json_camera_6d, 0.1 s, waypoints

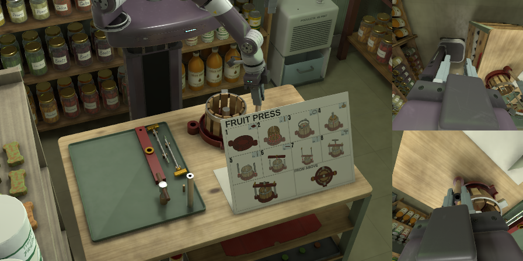R 212 -106 1765, 18 76 62, -42 63 -65, 19. L 280 -470 1982, -1 72 69, 20 68 -70, 36. Base. Camera 2173, 1 -72 -69
{"right": {"position": [0.212, -0.106, 1.765], "rotation": [0.891, 0.137, -0.433, -0.415, 0.632, -0.654], "gripper": 0.019}, "left": {"position": [0.280, -0.470, 1.982], "rotation": [0.980, -0.131, 0.151, 0.200, 0.681, -0.705], "gripper": 0.036}, "base": [0.000, 0.000, 0.000]}

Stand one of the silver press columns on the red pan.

{"right": {"position": [0.212, -0.105, 1.766], "rotation": [0.891, 0.138, -0.432, -0.416, 0.632, -0.654], "gripper": 0.038}, "left": {"position": [0.281, -0.470, 1.982], "rotation": [0.979, -0.130, 0.155, 0.202, 0.679, -0.705], "gripper": 0.036}, "base": [0.000, 0.000, 0.000]}
